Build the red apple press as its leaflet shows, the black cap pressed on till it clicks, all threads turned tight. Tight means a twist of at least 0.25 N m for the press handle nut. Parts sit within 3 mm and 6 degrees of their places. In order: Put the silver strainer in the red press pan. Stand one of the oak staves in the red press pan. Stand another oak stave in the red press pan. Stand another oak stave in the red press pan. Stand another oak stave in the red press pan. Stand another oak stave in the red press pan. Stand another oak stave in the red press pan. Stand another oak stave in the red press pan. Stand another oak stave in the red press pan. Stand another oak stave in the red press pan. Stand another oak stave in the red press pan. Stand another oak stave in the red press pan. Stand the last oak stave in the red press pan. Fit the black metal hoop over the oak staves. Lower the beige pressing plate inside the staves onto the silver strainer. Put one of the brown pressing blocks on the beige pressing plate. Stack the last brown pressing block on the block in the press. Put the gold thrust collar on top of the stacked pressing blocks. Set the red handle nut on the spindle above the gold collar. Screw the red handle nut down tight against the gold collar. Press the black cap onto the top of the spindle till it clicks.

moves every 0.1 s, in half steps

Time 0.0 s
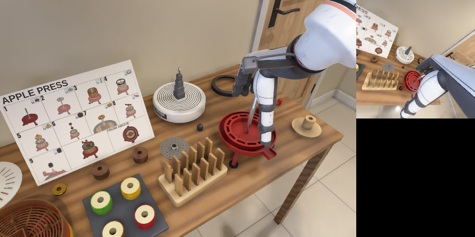C543 R540596355500600500485500599136t521485675i530648677m506649678r482650673l460647646e623516250

R502498500
B500505500
R502500499 B499518500
B498534500
B497545500
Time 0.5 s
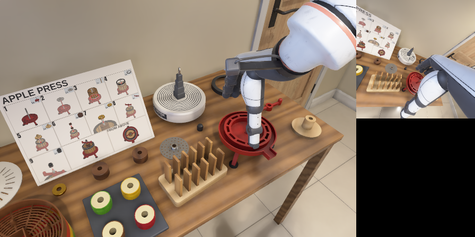C543 R531596353500600500485500599136t521485675i530648677m506649678r482650673l460647646e616516249

B497547500
B498539500
B499525500
hold
hold
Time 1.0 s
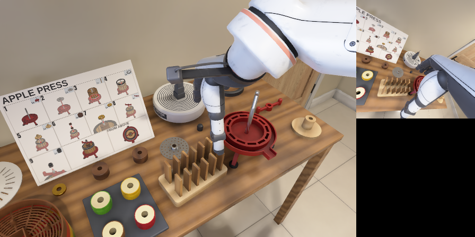C543 R516596350501600500485500599136t521485675i530648677m506649678r482650673l460647646e598516245

hold
hold
hold
hold
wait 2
Ri499500500m500496500
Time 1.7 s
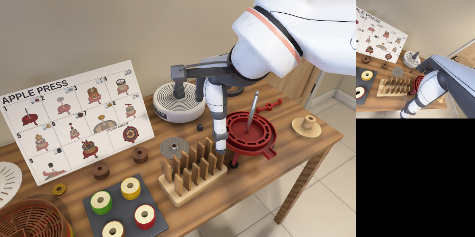C543 R516596350500600500485500599136t521485675i530648677m506649678r482650673l460647646e599516246

Ri497500500m500472496r500482502l500495503
Ri494500500m501433475r500445491l503462510
Ri493500499m502423441r502414454l509421491
Rm503448437r504431429l510417449
Rm502482457r502470439l505452434
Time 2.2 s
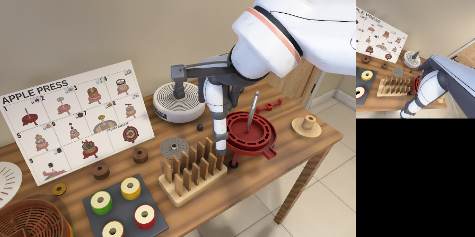C543 R516596350500600500485500599099t521484675i522644678m508565622r484561628l469565634e599516246

Rr501495472l500491455
Rm500500495l499503482
R502500500t500501500i500501500r501500494l501501493
R496514516499496504500t500506501i500495500
R486536538498492508500t500511501i500490500l501500498
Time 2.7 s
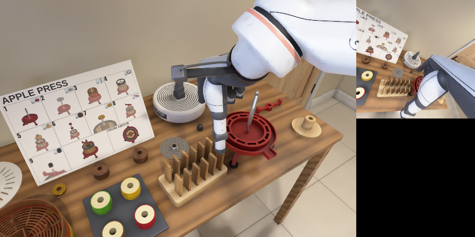C543 R516597352499600500484500599094t522487676i522642678m509562606r486557595l469555585e598516246

R477558558498488510500t500515501i500488500
R470572573499486514500t500513501i500489500
R468580581498484518500t499513500i499488500
R467586583498484518500t499512500i499489500
R471580577498486518500t500510500i500489500
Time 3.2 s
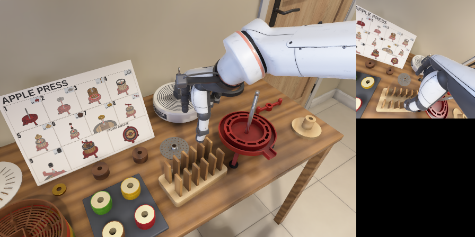C543 R507617370489599494470502596062t521508677i521622678m509562606r486557594l470555584e584516264

R473576567498486518500t500510500i500489495
R478570563500488516500t500509498i500488488
R479566559501490515500t500509495i501488481
R480566555499490514500t500509489i502489484
R481572553499488514500t501509484i502491491
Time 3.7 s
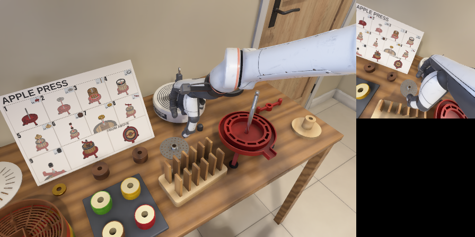C543 R499637387478597488459502591036t521524671i523601659m509562606r486557594l470555584e574524287

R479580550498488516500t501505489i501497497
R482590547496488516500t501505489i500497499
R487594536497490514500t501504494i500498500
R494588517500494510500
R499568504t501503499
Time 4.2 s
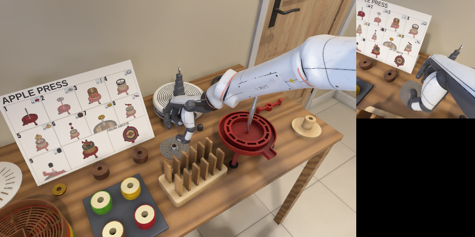C543 R495662397470593480449502586025t523533655i524596657m509562606r486557594l470555584e567539309

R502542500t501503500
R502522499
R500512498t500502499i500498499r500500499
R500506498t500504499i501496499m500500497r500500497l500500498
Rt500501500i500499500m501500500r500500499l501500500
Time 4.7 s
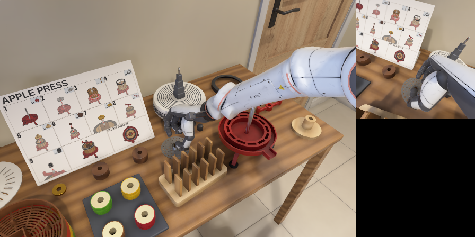C543 R494669397469593481449501586020t524537654i524594656m509562605r486557593l470555584e566542312

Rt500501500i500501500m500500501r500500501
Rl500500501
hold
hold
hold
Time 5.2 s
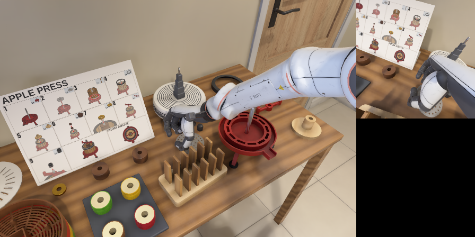C543 R494669397469593481449500586019t524538654i524595656m509562605r486557594l470555584e566542312

R504496499
hold
hold
hold
R523476506500504500500
R546454515500510500500
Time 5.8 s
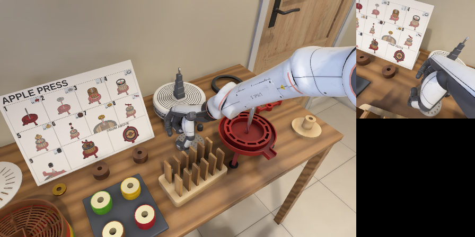C543 R496668397469593482450501587019t524538654i524595656m509562606r486557594l470555584e567541311

R563450522502512500500
R563470522500512500500
R548504516500510500500
R531532510500508500500
R516538502500506498500
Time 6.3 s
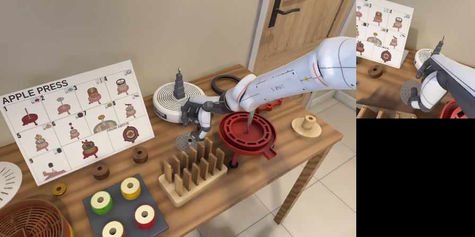C543 R509664403467593485459500591019t524538654i524595656m509562606r486557594l470555584e573538310

R506526501500504500500
R502516499
R502510499
R500504498
R500500498
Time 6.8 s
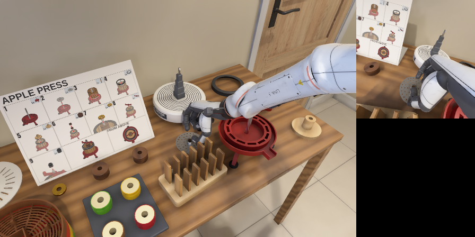C543 R510669403467593486461500592019t524538654i524595656m509562606r486557594l470555584e572540312

hold
hold
R502512499
R502526500
R502530500
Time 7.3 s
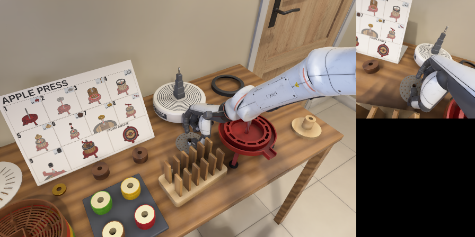C543 R510673403467593486461500592019t524538654i524595656m509562606r486557594l470555584e572541313

R500524498
R501522496
R502518499
R502510500
hold
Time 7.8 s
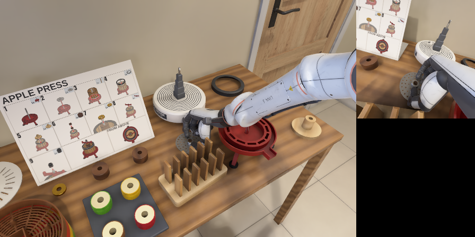C543 R510678403467593486461500592019t524538654i524595656m509562606r486557594l470555584e571544316

R500498498
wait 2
R502498499
R502500499
hold
R500500498
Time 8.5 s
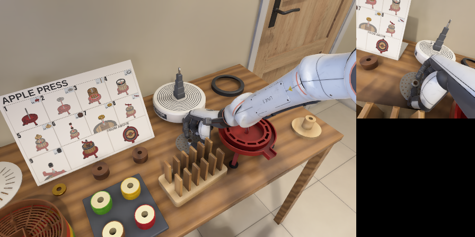C543 R510679403467593486461500592019t524538654i524595656m509562606r486557594l470555584e571545316

R500502498
hold
R502500499
Rt500500501
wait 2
Rt500505500i500496500
hold
Ri500496500
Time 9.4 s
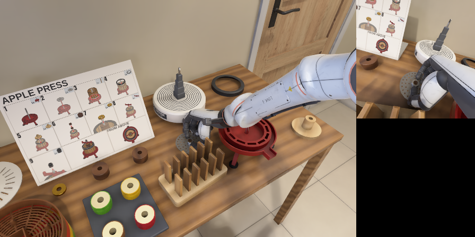C543 R510679403467593486461500592014t525542654i524593656m509562605r486557594l470555584e571545317

Ri501496500
Rt500501500i501496500
Rt500502500i501496500
Rt500503500i500496500
Rt500498500i500496500
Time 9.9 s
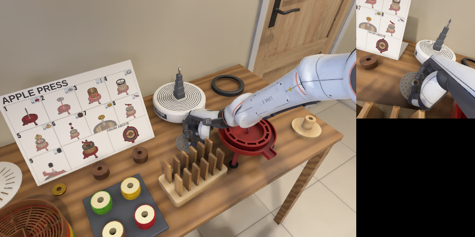C543 R510679403467593486461500592010t525543654i525587656m509562605r486557594l470555584e571545317

Rt500500499i500499500r500500499
Rt500504498i500496498m500500497r499501496l501501498
Rt501509498i501494497m500499495r500500496l501501496
R500500498t501508498r500500496
Ri501494498m500500495r500500496l501501496
Rt500506499m500500495r500500496l501501497
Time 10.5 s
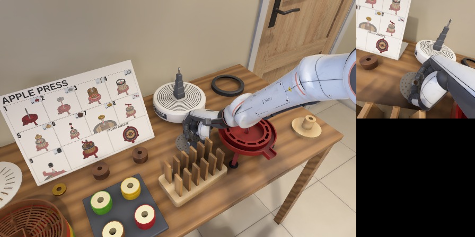C543 R510679403467593486461500592007t525545654i525586656m509561599r486557588l470557579e571545317

R502500499t500507498r500501496l501501497
Ri501492497m500500496r500501496l500501497
Rt500508498m500500496r499501496l500500497
Rm500500496r499501496l500501497
Rm500501496r499501497l500501497
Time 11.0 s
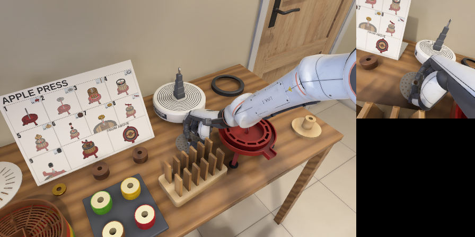C543 R510679403467593486461500592007t525545654i525586656m509561592r486558582l469558574e571545317

hold
Rm500502498r500502498l500501498
R500496498
R500490498
R500472498t500506498i501493497m500501499r500501499
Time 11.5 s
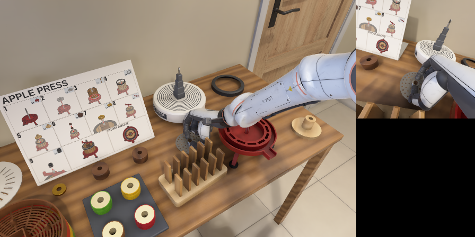C543 R510678403467593486461500592008t524545654i525586656m509563589r486560580l469560572e571544316

R502446499t501503498i501495498
R502420499t501505498
R502396499t501504498
R502380499500500498500t500505498
R502374499t500506498i501494497
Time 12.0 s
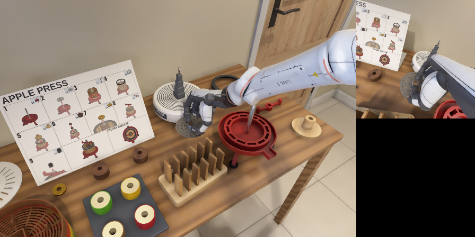C543 R510653403467594487462499592009t524545654i525586656m509564589r486561579l469560572e574534305

R513376497t501507498i501493497
R536386497498502500500t501508497i501492496
R561392495
R581404491498502500500t501509497i502491496
R597414491498502500500
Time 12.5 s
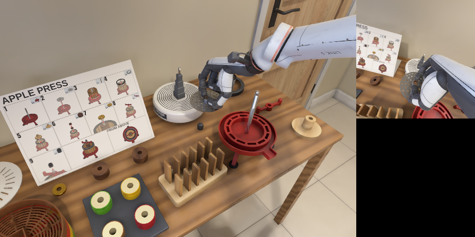C543 R524624402467594488464499593009t524545654i525586656m509564589r486561579l469560572e582524290

R603424491498502500500
R610430490498502500500
R610440488498502500500
R604454489
R589470491498502500500
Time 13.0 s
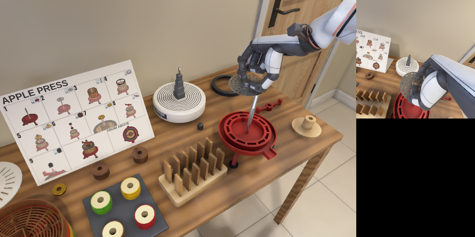C543 R552609400466593489466499594009t524545654i526586656m509564589r486561579l469560572e590519279

R562488493
R532504496
R511512499
R502512499
R500508498
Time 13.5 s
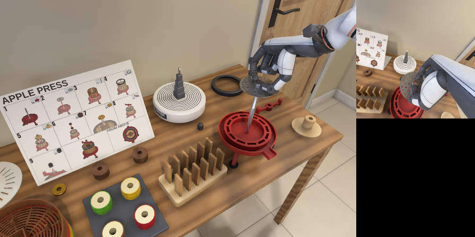C543 R559611399466593488467500594009t524545654i526586656m509564589r486561579l469560572e592519279

hold
R500498498500500498500
hold
hold
R504508499
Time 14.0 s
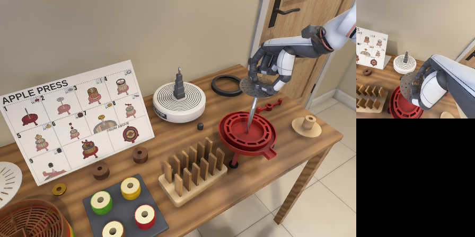C543 R559611399467594488467500594009t524545654i526586656m509564589r486561579l469560572e592519279

R506518500
R507520498
R505516497
R502516499
R500518498
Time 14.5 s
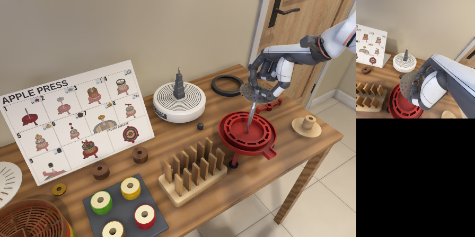C543 R560617400467594488467500594009t524545654i526586656m509564589r486561579l469560572e592520281

R500528498
R500542498
R500552498
R502554499
R502554499
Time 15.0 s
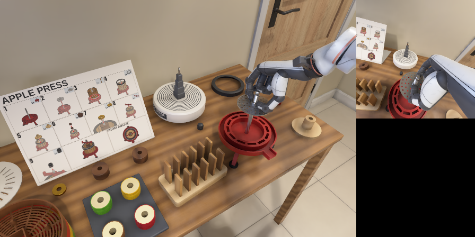C543 R560630399467594488467500594009t524545654i526586656m509564589r486561579l469560572e592522286

R500556498
R500556498
R500556498
R502556499
R502554499
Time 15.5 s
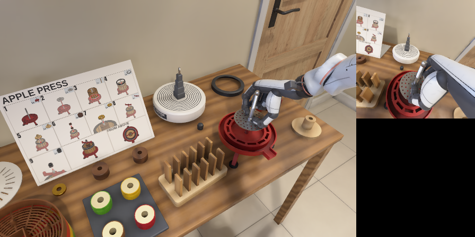C543 R560646399467594488466500594009t524545654i526586656m509564589r486561579l469560572e593525294

R500554498
R500554500
R500544498
R502530499
R502514499
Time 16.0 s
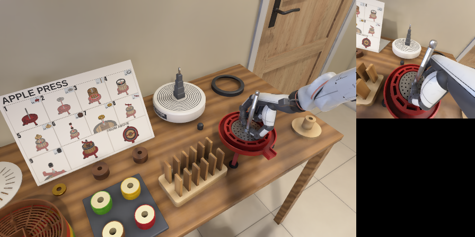C543 R560659399467594488467500594009t525545655i526586656m509564589r486561579l469560572e593529301

R500502498502500500500
hold
hold
R500500498t501507497i501494497
Rt500502499i500498499
Rt500499500i500501500
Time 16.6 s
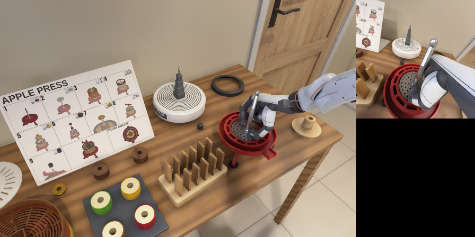C543 R560659399467594488466500594009t525545654i526586656m509564589r486561579l469560572e593530302

Rt500498500i500501500
Rt500498500i500502500
Rt500497500i500502500
Rt500496500i500503500
Rt499495501
